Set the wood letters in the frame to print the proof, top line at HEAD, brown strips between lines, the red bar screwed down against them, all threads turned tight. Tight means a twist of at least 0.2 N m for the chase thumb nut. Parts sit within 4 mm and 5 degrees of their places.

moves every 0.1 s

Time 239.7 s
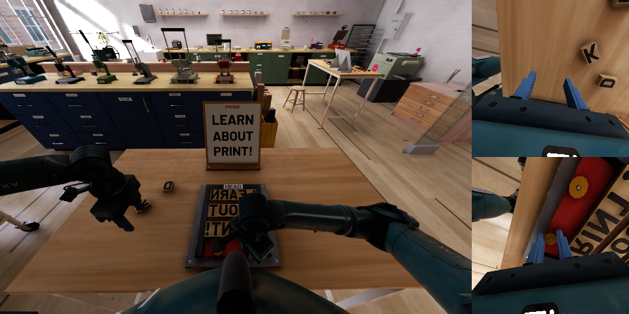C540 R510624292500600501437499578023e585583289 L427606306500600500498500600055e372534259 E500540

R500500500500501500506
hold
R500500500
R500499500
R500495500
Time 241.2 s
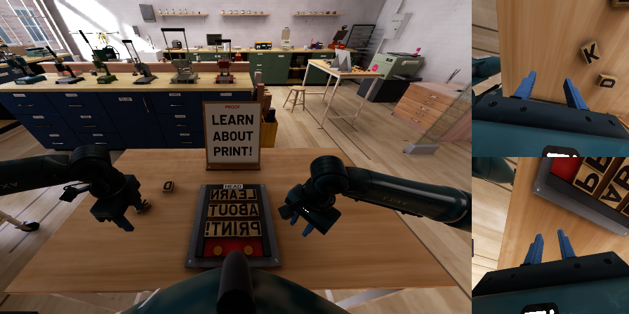C540 R549608302499600501438499578029e617560277 L427606306500600500498500600055e372534259 E500540

R554498515
R547498513
R539498510
R527499507
R516500504
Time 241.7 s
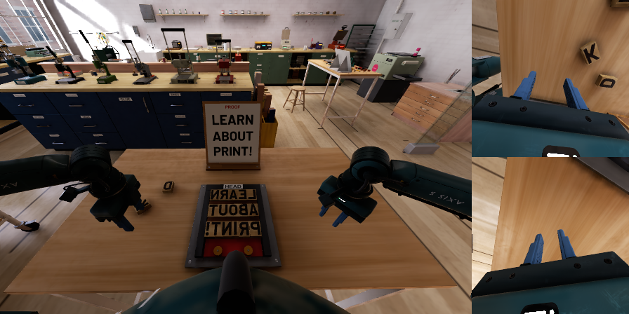C540 R570607308499600501438499578029e629552261 L427606306500600500498500600055e372534259 E500540

R507500502
hold
hold
hold
hold
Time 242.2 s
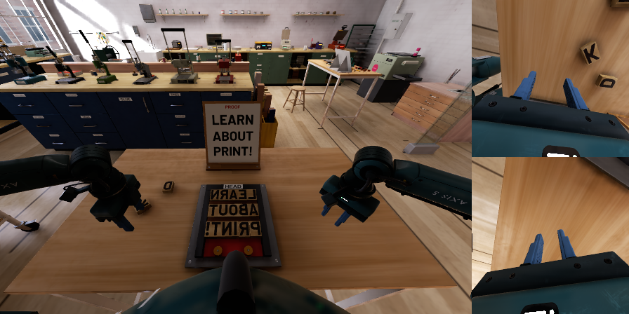C540 R571607308500600501438499578029e630551260 L427606306500600500498500600055e372534259 E500540

hold
hold
hold
hold
hold
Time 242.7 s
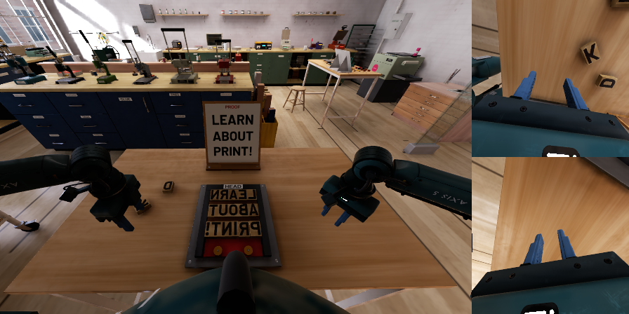C540 R571607308500600501438499578029e630551260 L427606306500600500498500600055e372534259 E500540

done
